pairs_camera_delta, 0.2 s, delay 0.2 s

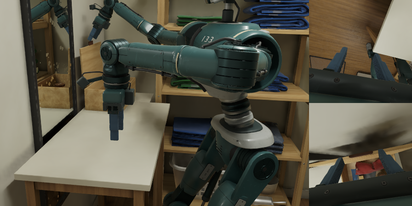R -330 -351 1710, -52 79 33, 15 -30 94, 79. L -99 73 847, -2 95 31, 8 -31 95, 60. Base. Camera 542, 2 -95 -30

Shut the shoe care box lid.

R: position x=-3 y=+9 z=+5 grip=-2 | base forward=+0 left=+0 turn_left=+0.0
